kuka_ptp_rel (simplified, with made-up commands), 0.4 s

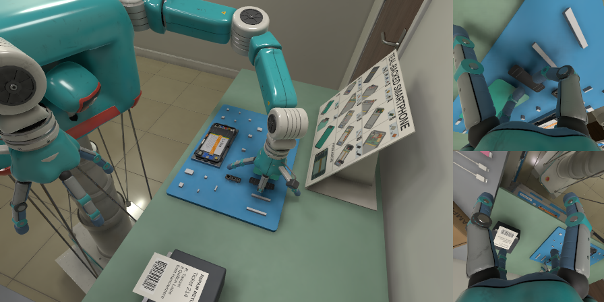R joints 88 54 -61 121 104 -97 -3, 356 -150 223, 0 0 -100, 0 100 0, 126, tips 0 -73 123, 72 0 123, 0 72 123, -72 0 123. L joints 80 44 -87 73 -82 75 -32, 530 227 22, -9 -3 -100, 28 -96 0, 22, tips 0 18 111, 96 0 109, 0 -17 111, -96 0 108. Torso joints 459. Camera 692 -221 592, -38 60 -70, 81 59 6

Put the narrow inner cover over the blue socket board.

L: PTP_REL {A1 -0.29, A2 -0.68, A3 -0.32, A4 -0.72, A5 -0.29, A6 -0.03, A7 -0.01}
L: GRIP(21.7)
